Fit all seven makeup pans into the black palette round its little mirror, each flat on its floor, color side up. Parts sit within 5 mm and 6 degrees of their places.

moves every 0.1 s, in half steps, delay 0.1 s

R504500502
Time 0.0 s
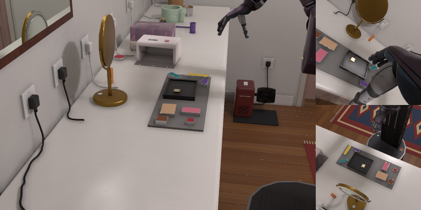C527 R571613616500600500406500534081t513490603i518589604m503590605r489590602l476588586e624547666

R502500502
Ri501500500r500491501l500498501
Rm501500500r500464495l502480506
Ri502500500m502500500r502446473l505455497
Rr502456456l506448474
Rr502478462l504466460
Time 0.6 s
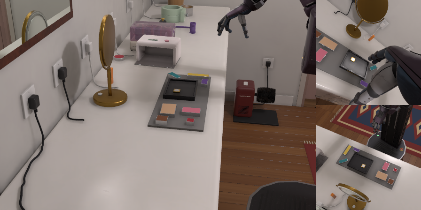C527 R571613616500600500406500534081t513490603i519589604m505590605r490544589l479555590e624547666

hold
Rr500500495l500499487
Rr500501496l500500496
Rr500500498 B501500504
Rr500500498 B502499515
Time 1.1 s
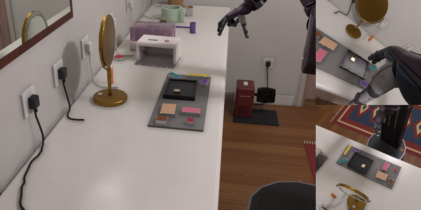C527 R571613616500600500406500534081t513489603i520589604m505590605r491534558l482532552e624547666

Rr500500498 B504498529
Rr500500499l500501499 B507498543
B510498555
B511497564
B512497569
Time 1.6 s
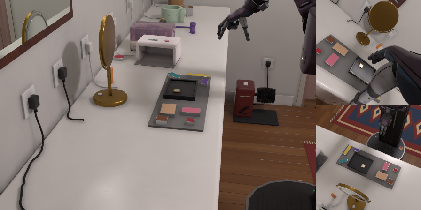C527 R569613604500600500402500519081t513489603i520589604m505590605r491533556l482533550e615548662

B512497571
B512497571
B511497567
B509497561
B508497552
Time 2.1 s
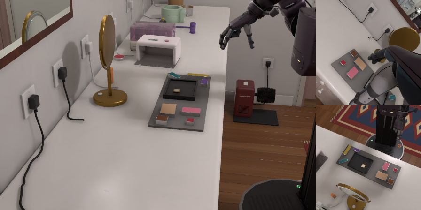C527 R569613580500600500400500493081t513489603i520589604m505590605r491533556l482533550e599548648

B506498540
B504499526
B502499512
hold
hold
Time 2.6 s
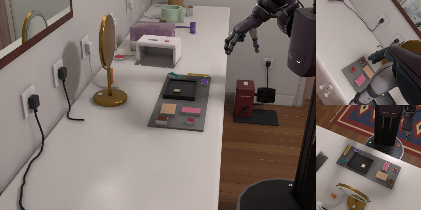C527 R572613571500600500402500482081t513489603i520589604m505590605r491533556l482533550e592548640

hold
hold
R494508514500498500500t500503501i500496501m500496500
R486518532500496500500t500512501i500485501m500488500
R473530556500492500500m500488500
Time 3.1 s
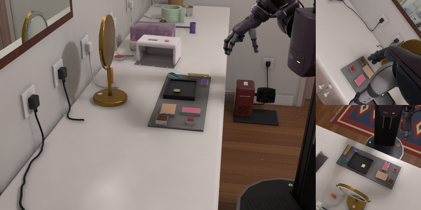C527 R571614573500600500402500481081t513491604i520587605m505588605r491533556l482533550e591548642

R463540573500490500500t500513500i500489500m500488500
R457548589500488500500t500511500i500490500m500488500e469522586
R455552595500488500500t500512500i500490500m500488500e473528594
R455556597500488500500t500507500i500496500m500495500e475538598
R455556599502490500500t500505500i500497500m500495500e477546602
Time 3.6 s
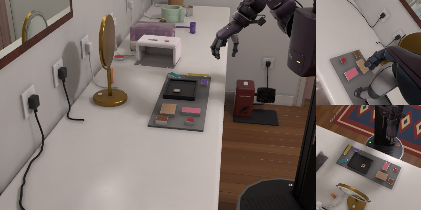C527 R560626595500600500404500471044t513510605i520566606m505568605r491533556l482533550e584553661

R453554597502490500500i500498500m500498500r500500499e482554604
R453554597500488500500t501511499i500493499m500494499r500500498l501500499e484576614
R453554597500488502500t500504500i500497500m500498500r500500499l501500500e488602624
R455554599502490502500t500499500i500501500m501500500e500618620
R453556599502490500500m500502500r500500501e518618612
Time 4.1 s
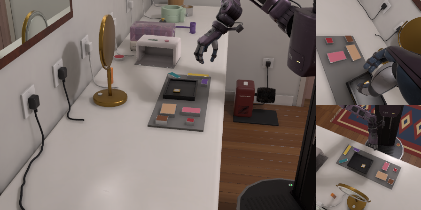C527 R548641621500600499408500461032t513518604i520562605m505563605r492533555l482533550e579571690

R453556599500490500500e537602597
R453554597500488502500e545586577
R453554597502488502500
R453554599502488500500e545562551
R453552597500490500500
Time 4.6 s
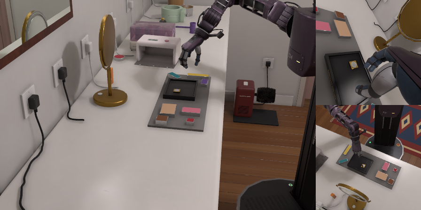C527 R535656647500600500412500452038t513514605i520565605m505565605r492533556l482533550e588596714

R453554599500490502500
R455552595502488502500
R461542581502488502500
R469530564502490502500
R481520540
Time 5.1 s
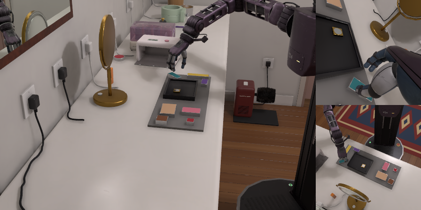C527 R523669672500600500417500444038t513514605i520565605m505565605r492533556l482533550e595605720

R490514520500496500500
R496508506
hold
R502498498
hold
hold
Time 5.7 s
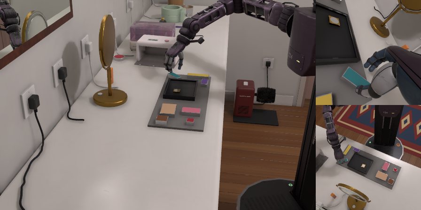C527 R521672676500600500419500442038t513514605i520565605m505565605r492533556l482533550e595607720

hold
hold
R502498496
hold
R502498496
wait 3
R500514498
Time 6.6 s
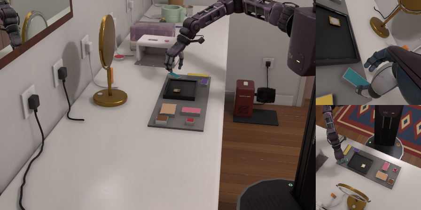C527 R521671676500600500419500442038t513514605i520565605m505565605r492533556l482533550e595607720

R500528500
R502530500
R502526498t500503500i500497500m500497500
R502518498t500506500m500498500r500501499
R502512498i500495500m500496500r500501500
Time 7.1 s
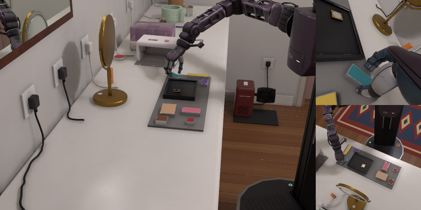C527 R521677676500600500419500442038t513514605i520564605m505564605r492533556l482533550e593608719

Rt500505500i500495500m500496500
Rt500504500i500495500m500496500
Rt500504500i500495500m500496500
Rt500502500i500497500m500496500
Rt500499500i500500499m500496501
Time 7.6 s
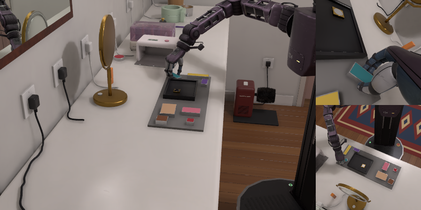C527 R521679676500600500419500442025t513521605i520558606m505559605r492534556l482533550e593609719

Rt500504499i500498499m500499500
Rt501509498i500496499m500499499r500500499l500500499
Rt501514497i499493499m500497498r500500497l500500498
Rt501514497m500496498
R500496498i499493498m500495498l501500498
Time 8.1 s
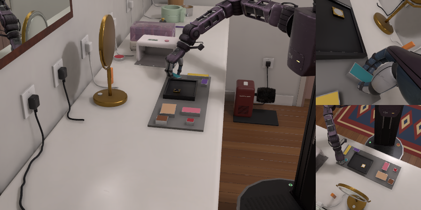C527 R521679676500600500419500442023t513521604i520557605m505558605r492534555l482533549e593609719

R500482498t501512497r500500498l501500498
R500466496500498500500i499492498r500500498
R504456488500488500500r500500498l500500498
R506456480500474500500
R506472468500458500500r500500498l500500498
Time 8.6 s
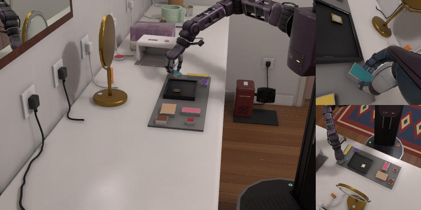C527 R521673675500600500421500439023t513522605i520557605m505558605r492534551l483533546e594608720

R509488456500446500500
R511498446500440500500
R511500442500440502500r500501498l500501498
R511504450500444502500
R509508460500450500500
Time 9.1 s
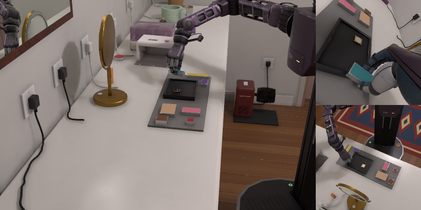C527 R523670664500600500457500410023t513522605i520557605m505558605r492534549l482533544e588609715

R506512474500464500500
R504512484500478500500t502512497r500501499l500501500
R504508492500490500500
hold
hold
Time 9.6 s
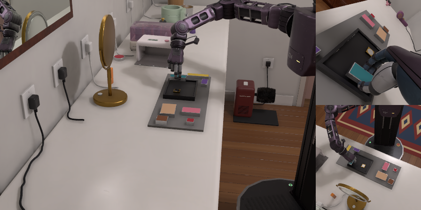C527 R524672657500600499484499401023t513522605i520557605m505558605r492535547l482535543e582611710

hold
hold
R500498500
hold
R502498500
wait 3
R502500500
R502502500498504496500
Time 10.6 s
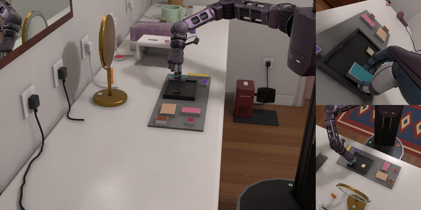C527 R524672658500600499484499401023t513522605i520557605m505557605r492536547l482535543e582611710

R502506500
R502508498498502498500
R502510498
R500508500
R500506502
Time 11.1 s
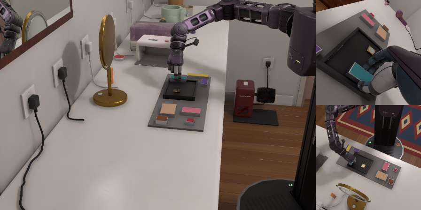C527 R525674658502600498482498402023t513522605i520557605m505557605r492536547l482535543e582613710

R500504502
hold
hold
Rt501510498i499494499m500496499
R502500498t500504499i500498499m500499499
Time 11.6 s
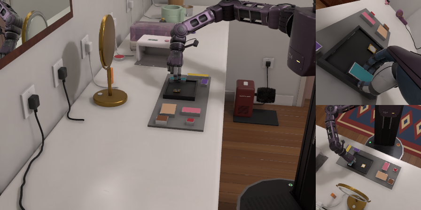C527 R524675658502600498482498402023t513522605i520557605m505558605r492536547l482535543e582613710

Rt500499500i500501500m500501500
R502498498t500497500i500503500m500503500
R502482498t500496500i500504500m500504500
R504466498t500499500i500501500m500501500e504480506
R522460498t500493500i500506500m500507500r500500501l500499502
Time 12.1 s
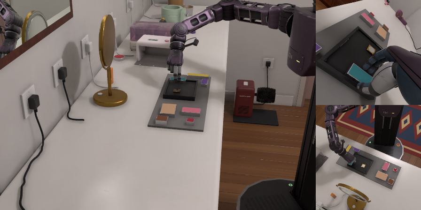C527 R524673658502600498482498402029t513519605i520560605m506561605r492536547l482535543e582613710

R546466501502502500500t500482500i500517500m500518500r500499503l500498503
R580480501t500482500i500518500m500517500r500497504l500498505
R604494500502502502500r500499505l500500503
R604506500502504502500l500500503
R588512499r500500502
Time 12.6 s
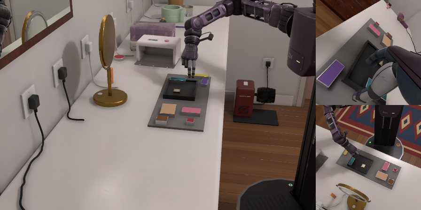C527 R542668659501600500481500402065t513501605i520578606m506578605r492534552l482533547e593609719

R560514499500502500500r500500503l501499502
R534514498500500500500
R514510498
R504504498
hold
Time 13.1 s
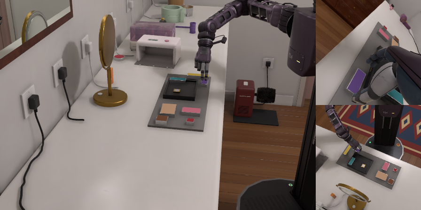C527 R553671659500600500479500402066t513500605i520579605m506579605r492534555l482533550e603611725

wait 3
R500500498
hold
hold
R500514498
R500528498
R500532500
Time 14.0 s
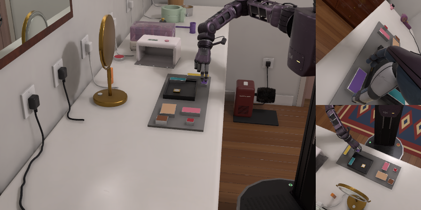C527 R553673659500600500480500402066t513500605i520579605m506579605r492534555l482533550e602611725

R500528500t500503500i500497500m500497500
R500518498t500504500i500498500
R502512498i500496500m500495500
Rt500504500i500496500m500495500
Rt500504500i500496500m500495500
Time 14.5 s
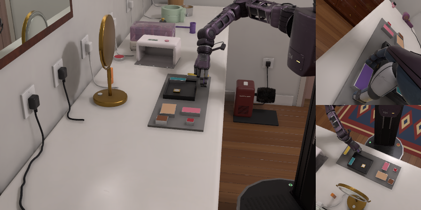C527 R553679659500600500480500402059t513503605i520576605m506575605r492534555l482533550e601613724

Rt500504500i500496500m500495500
Rt500504500i500495500m500495500
Rt500499500i500495500m500500501
Ri500499500m500501500
Rt500505500m500498500
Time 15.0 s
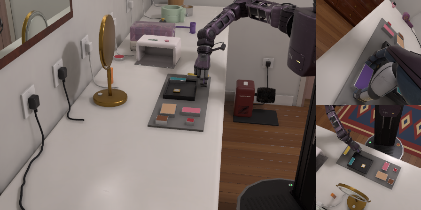C527 R553679659500600500480500402053t513505605i520570605m506571606r492534555l482533550e601613724

Rt500511500i499498500m500495499r500500498l500501498
Rt501515499i499495500m500493499l500500498
R500496498t501512499r500500497
R500482498t500512499i500493500m500493499l501500498
R500466496500502500500r500500498
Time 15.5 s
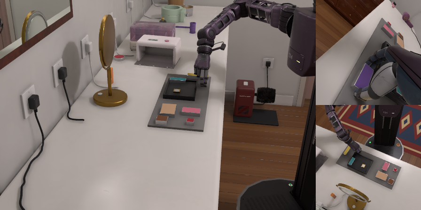C527 R553678659500600500480500402051t513507605i520571606m506571605r492534553l482533548e601613724

R492454490500512500500r500500498l501500498
R482450482500526500500r500500498l500500498
R470460472500542500500
R461478461500556500500t501512499r499500498l500500498
R453492453502562500500
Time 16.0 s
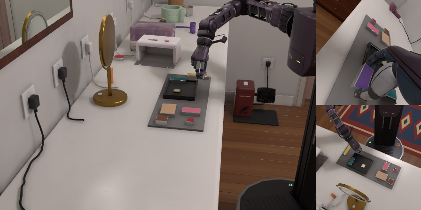C527 R548668655500600500458500409051t513507604i520570606m506570605r492534550l482533545e601610724

R447498447502564500500e441482463
R445498445500564502500r500501499l500501499e435480457
R443498447498566502500e433488449
R445500447498566500500
R445500447500566500500
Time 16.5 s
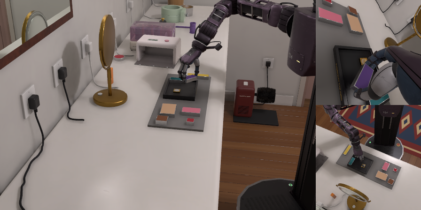C527 R534667642500600500415500447051t513507604i520570606m506570605r492534548l482534543e586607714

R443502447502564502500m499493499r500501499l500501499
R445506447500564502500
R455516455500560500500e445506417
R469522466500552500500e457504425
R480520478502538502500e471496442
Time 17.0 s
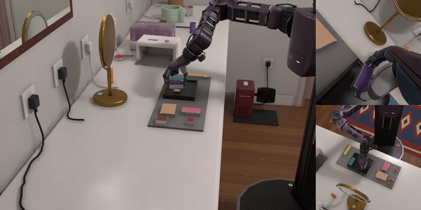C527 R520670629501600500400501501051t513507604i520570606m505570605r492535547l482535543e568608693

R490516488500522502500e483494462
R496508496500510500500e492496482
Re498502496
hold
hold
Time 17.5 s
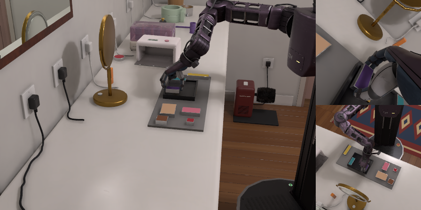C527 R517673627500600500401500516051t513507604i520570606m505570605r492535547l482535543e564608684

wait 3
R504498500
hold
hold
R502498498
hold
hold
R502500498
R500502498500498502500e500496500
R500506498e498490494
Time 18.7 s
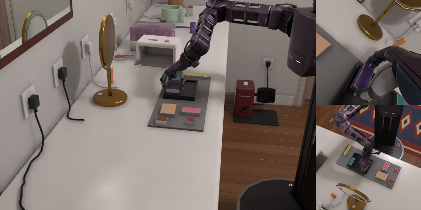C527 R518673627500600500401500515051t513507604i520570606m505570605r492535547l482535543e564608685

R502508498e498490494
R502510500e498494494
R500508498e498502496
R498506498e498506496
hold
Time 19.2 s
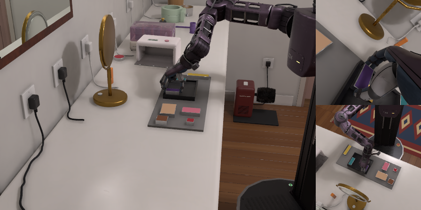C527 R517675627499600500401499515051t513507604i520570606m505570605r492535547l482535543e564607684

hold
hold
hold
Rt500506500i500497500m500497500
R502500498t499500500i500499500m500499500
Rt500498500i500502500m500502500
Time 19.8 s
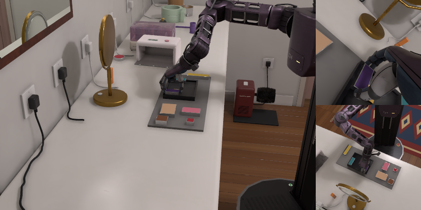C527 R517676627499600500401499515051t513506604i520570606m505570606r492535547l482535543e564607683

R502498498t500496500i500505500m500504500
R502482500m500504500
R502466496t500502500i500501500m500499500r500499508l501498508
R498460480t500508500i500496499m500495499r500499507l501498507
R495466458t500504500i500497500m500498500r500499507e489470462
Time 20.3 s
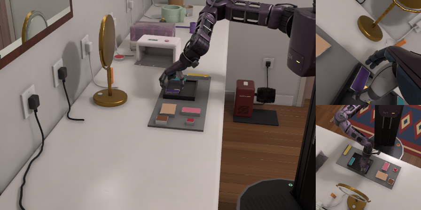C527 R517671627499600500401499515057t513504604i520574606m505573605r492534551l482533546e564606684

R489480430t500505500i500499500m500498500r500500502l500500502e481468432
R483490406t500499500m500502500r500500501e475488406
R480498386502502500500e478504388
R478500376e484514376
R478498374e494520374
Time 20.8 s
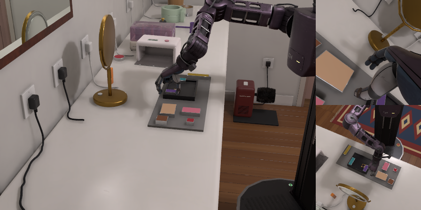C527 R512668604500600501401500515051t513508604i520572606m505572605r492534555l482533550e559601664

R480500378e506524378
R484508394498502500500
R485514416
R491518446
R496516470
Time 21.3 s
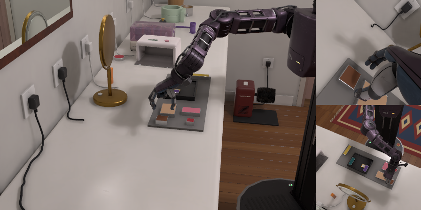C527 R507670577501600500401501517052t513507604i520572606m505572605r492534555l482533550e561608634

R498508490
hold
hold
hold
R500514500
R500528500e502542504
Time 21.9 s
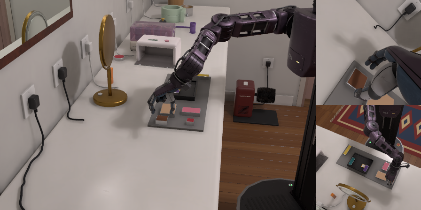C527 R507672575500600500401500516052t513507604i520572606m505572605r492534555l482533550e562611629

R502532500e502550506
R502526502t500503500i500497500m500497500e502536502
R502518500t500505500i500498500m500498500e504520502
R502510500i500496500m500496500e502514500
R502506500t500505500i500495500m500495500
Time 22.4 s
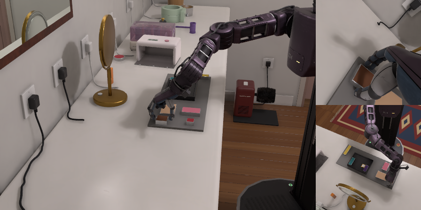C527 R507678575500600500401500516048t513509604i520570606m505570605r492534555l482533550e562620630

Rt500504500
Rt500504500i500495500m500495500
Rt500504500i500495500m500495500
Rt499500500i500499500m501500500
Rt500505499i500498499m500499499
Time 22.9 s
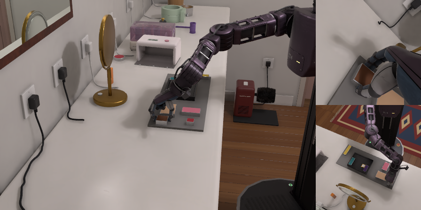C527 R507679575500600500401500516038t513513605i520564606m505564605r492534555l482533550e563621630

Rt501511498i499496499m500497499r500500498l500500498
R502496500t501513498i499495499m500495499
R502482500i499494499r500500497
R502464502t501512498i499493499m500493499l501500498
R506450516r500500498e488460526
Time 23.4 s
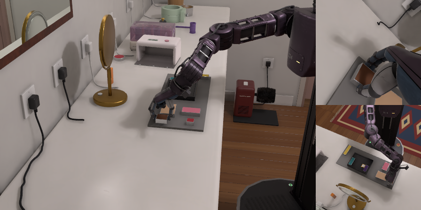C527 R507677575500600500401500517037t513515604i520564605m506565605r492534553l482533548e562620630

R511448536r500500498l501500498e483438548
R519460564i500493499r500500498l500500498
R525476586
R528490604r500500498l500500498e495430600
R530498614e503426598
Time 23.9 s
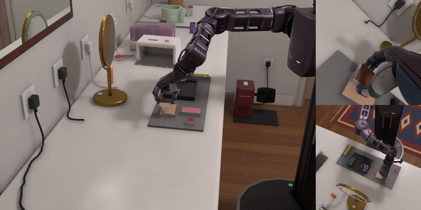C527 R511668590500600500401500516037t513515604i520564605m506564605r492534550l483533545e558609646

R534498621e510452610
R534500619r500501498l500501499e516478614
R534500619e524486612
R534500619e534490615
R534500619e544498617
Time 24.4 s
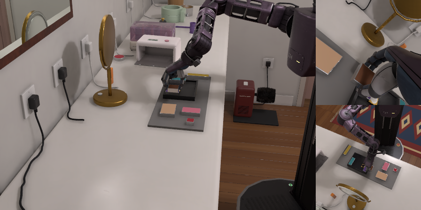C527 R519668621500600500401500516036t513515604i520564605m506564605r492535548l482534543e562597674

R532500614r499501499l500501499e550510609
R527504594502498500500
R523510572
R515512546
R508512526
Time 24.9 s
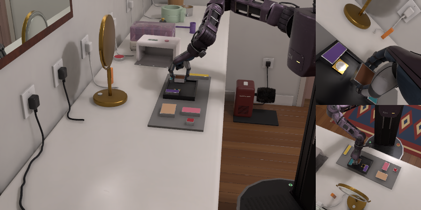C527 R526669647499600500401499515036t513515604i520564605m506564605r491535547l482535542e574599700

R504508510
hold
hold
hold
R500502498504502500500
R500504496508502498500
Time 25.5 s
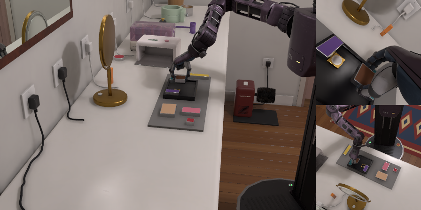C527 R526671649500600501401500516036t513515604i520564605m506564605r491535547l482535542e576600703

R502508496
R502510496
R502510500
R502508500t502512498m499494498r500501500
R502510500
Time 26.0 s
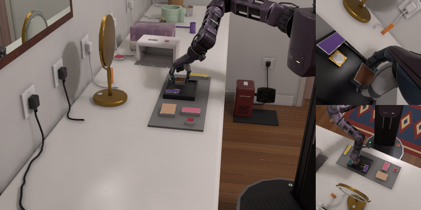C527 R526673649501600504401500516036t513515604i520564605m506564605r491535547l482535542e574601701

R502510498
R502510500
R502508502
R502506502
hold
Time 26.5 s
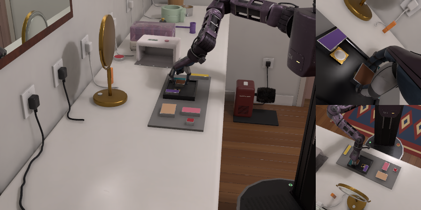C527 R526676649501600504401500516036t514515604i520564605m505564605r491536547l482535542e574603700

hold
Rt500512498i499494499
Rt500506500i500497500m500497500
R500500498t500499500i500501500m500501500
Rt500498500i500503500m500503500
R502498498t500496500i500504500m500504500
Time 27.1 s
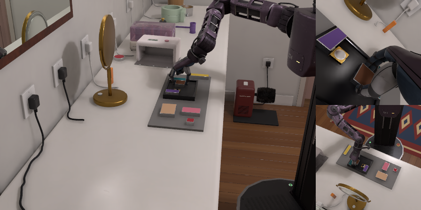C527 R526676649501600504401500516039t514513605i520565605m505565605r491536547l482535542e574603701

R502482498e502486500
R502466496t500495500i500504500m500504500r500500501l500500501e504474500
R504458482t500485500i500515500m500515500r500497503l500498504e500478496
R507462464t499483499m500517500r500499504l500499503e490482482
R509476438t499486499r500497504l500499505e475486460
